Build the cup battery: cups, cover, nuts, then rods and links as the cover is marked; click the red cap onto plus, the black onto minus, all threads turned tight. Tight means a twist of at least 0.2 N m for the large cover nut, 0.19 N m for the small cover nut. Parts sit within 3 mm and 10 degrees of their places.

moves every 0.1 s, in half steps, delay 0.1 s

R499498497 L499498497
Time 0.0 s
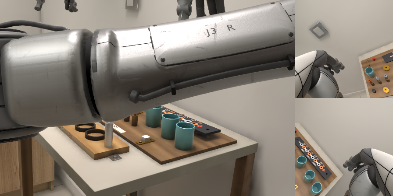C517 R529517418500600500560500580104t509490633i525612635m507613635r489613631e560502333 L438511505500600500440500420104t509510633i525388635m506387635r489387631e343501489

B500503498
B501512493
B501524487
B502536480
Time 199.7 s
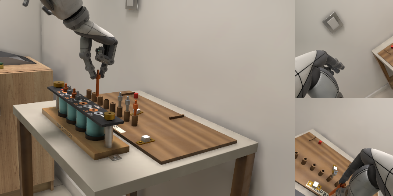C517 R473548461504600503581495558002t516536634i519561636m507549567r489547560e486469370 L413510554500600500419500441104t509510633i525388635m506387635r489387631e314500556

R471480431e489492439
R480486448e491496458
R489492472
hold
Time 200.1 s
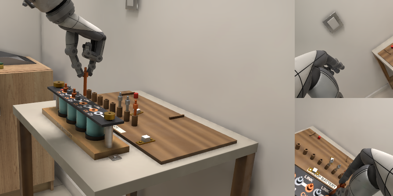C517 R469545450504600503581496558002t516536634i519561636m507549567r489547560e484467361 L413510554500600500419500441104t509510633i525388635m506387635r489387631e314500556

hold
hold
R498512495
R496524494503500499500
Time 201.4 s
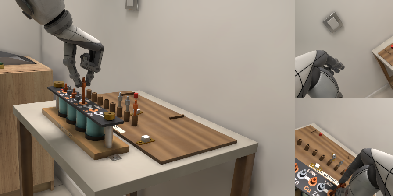C517 R469554450504600503581495558002t516536634i519561636m507549567r489547560e487471364 L413510554500600500419500441104t509510633i525388635m506387635r489387631e314500556

R499544497
R499536497e508512524
R499526497t503511497i501489496
R498514499t501504499i500496499
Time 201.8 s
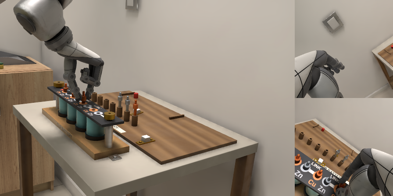C517 R469562450504600503581495558002t516536634i518561636m507549567r489547560e489473369 L413510554500600500419500441104t509510633i525388635m506387635r489387631e314500556

R499506497t500499500i500501500
hold
R499500497t500499500
Rt500498500i500500499
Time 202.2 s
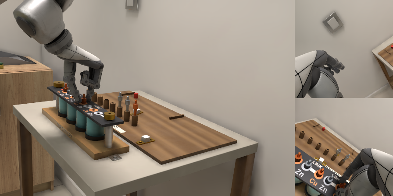C517 R468562450504600503581495558004t516536634i518563636m507549567r489547560e489473369 L413510554500600500419500441104t509510633i525388635m506387635r489387631e314500556

Rt499496500i500502499
Rt499493500i499507499m500499503r500499503
Rt499492501m500499505r500499505
Rt499493501i499504500m500499508r500499506
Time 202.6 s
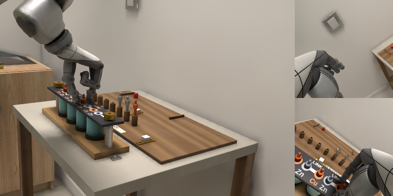C517 R468562450504600503581495558011t515531634i518569635m507548570r489546563e489473369 L413510554500600500419500441104t509510633i525388635m506387635r489387631e314500556

R499496497t499494501i499500500m500499507r500499506
R499484497m499501504r501499505
R501470498m499500502r501498504
R506458505t500503500m500500502
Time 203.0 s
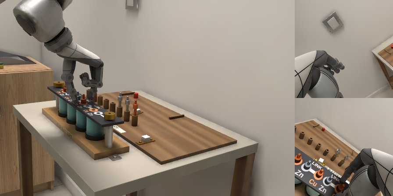C517 R468560450504600503581495558016t514526635i517569635m507547577r489544570e488472367 L413510554500600500419500441104t509510633i525388635m506387635r489387631e314500556

R515458516t501504500i500501500m500500503
R529470536t501505499i500498500
R545486555t501508498i501493498m500500499r500501498
R554504568t500503500i499499500m500500501r499500500e511514547
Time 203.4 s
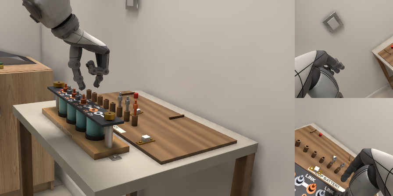C517 R474554457504600503581495558009t516532634i517567635m507547579r490543571e488472368 L413510554500600500419500441104t509510633i525388635m506387635r489387631e314500556

R557516574500500500500t500499501i499503501r500500501e512518554
R555522571500500500500
R549524564
R539520548
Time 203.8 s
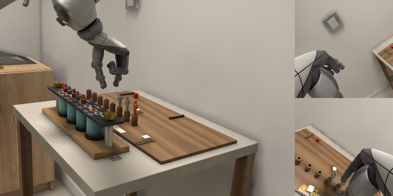C517 R485558472503600502582497558011t515531635i516570636m507547580r490543572e490476379 L413510554500600500419500441104t509510633i525388635m506387635r489387631e314500556

R526516533
R515508516
hold
hold
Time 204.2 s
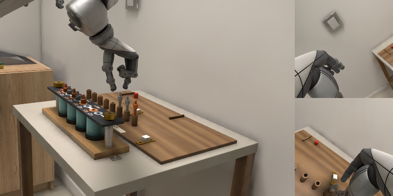C517 R489560477503600502581496558011t515531635i516570636m507547580r490543572e491478383 L413510554500600500419500441104t509510633i525388635m506387635r489387631e314500556

R500498496500500500500
hold
hold
R500514504
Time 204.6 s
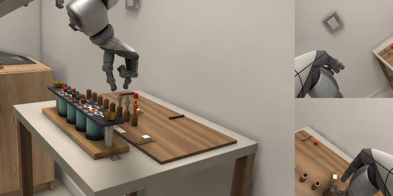C517 R489560477503600502581496558011t515531635i516570636m507547580r490543572e491478383 L413510554500600500419500441104t509510633i525388635m506387635r489387631e314500556

R502530510
R503538508
R501536503
R499522497
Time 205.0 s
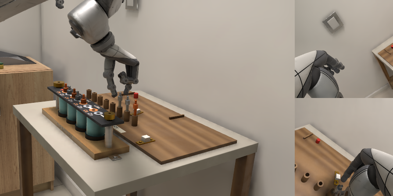C517 R489567479503600502581497558011t515531635i516570636m507547580r490543572e492482386 L413511554500600500419500441104t509510633i525388635m506387635r489387631e314500556

hold
R498498495
Rt500503500i500497500
Rt501506500i500494500
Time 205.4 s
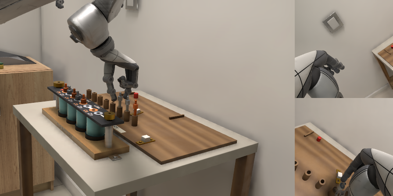C517 R489568478503600502581496558010t515532635i516569636m507547580r490543572e493482387 L413510554500600500419500441104t509510633i525388635m506387635r489387631e314500556

Rt501506500i501494500
Rt501506500i501493500
Rt501503500
Rt501505498i501494498m500500499r500500499
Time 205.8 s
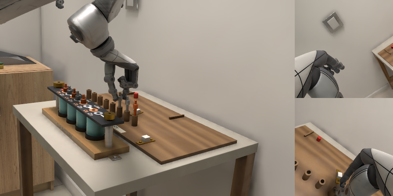C517 R489568478503600502581496558003t516537635i517564637m507547580r490543572e493482387 L413510554500600500419500441104t509510633i525388635m506387635r489387631e314500556

Rt501511496i502489495m500500497r500500497
Rt501515494i502486494m500500496
Rt501515495r500500497
Rt501515495i502486495m500500497r500500497
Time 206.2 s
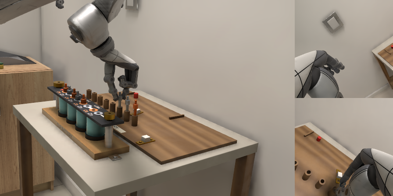C517 R489568478503600502581496558001t516538634i517563635m507547577r490544568e493482387 L413510554500600500419500441104t509510633i525388635m506387635r489387631e314500556

Rt501514495m500500497r500500497
Rt501514495m500500497r500500497
Rt501514495m500500497r500500497
R499496497t501514496m500500497r500501497
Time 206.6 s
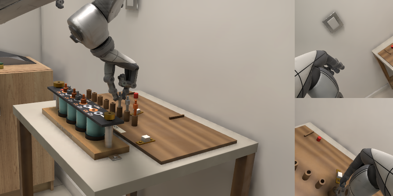C517 R489568478503600502581496558001t516538634i517562635m507548573r490544564e493482387 L413510554500600500419500441104t509510633i525388635m506387635r489387631e314500556

R499486497t501514496m500500497r500501497
R499472497t501514496m500500497
R499456497t501514495m500500497r499501498e491478491
R498448495t501514495m500501498e489474486
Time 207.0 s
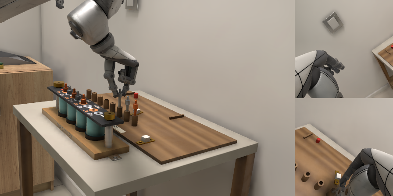C517 R489563478503600502581496558001t516538634i517562635m507548569r489545561e492480385 L413510554500600500419500441104t509510633i525388635m506387635r489387631e314500556

R491452482t501514495r500502499
R482462464t501514495m500501499
R471466441t501514495r500501500
R461464424t501514496
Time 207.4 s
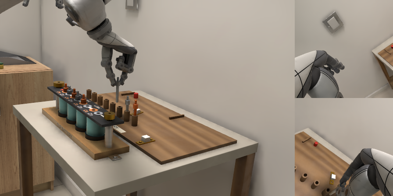C517 R486555472503600502581496558002t516538634i517563635m507549568r489547560e490475378 L413511554500600500419500441104t509510633i525388635m506387635r489387631e314500556

R456466412t501514496
R455468409t501514496e484478423
R456470412t501514495e480480426
R457472419t501514495
